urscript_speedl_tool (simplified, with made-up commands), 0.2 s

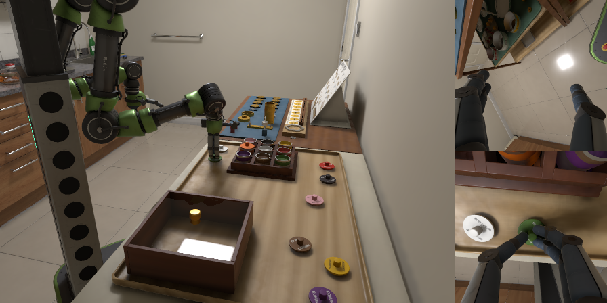R -43 476 1079, 0 100 0, -7 0 -100, 7, tips 0 -13 146, 12 12 147, -12 10 147. L -352 454 1436, 47 82 32, -68 57 -46, 126, tips 0 75 145, 12 -74 147, -12 -74 147. Base. Camera 510, 0 40 92, 100 -1 0

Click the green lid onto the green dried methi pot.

right: speedl(in_tool([0.028, 0.006, -0.132, 0.00, 0.00, 0.02]), a=5)
right: rq_move(255)
right: set_thumb([0.000, 0.035, -0.012])
right: set_index([0.000, -0.023, -0.007])
right: set_middle([0.000, -0.003, -0.008])
left: speedl(in_tool([0.000, 0.000, 0.000, 0.00, 0.00, 0.00]), a=5)
left: rq_move(0)
left: set_thumb([0.000, 0.000, 0.000])
left: set_index([0.000, 0.000, 0.000])
left: set_middle([0.000, 0.000, 0.000])
set_base([0.000, 0.000, 0.00])
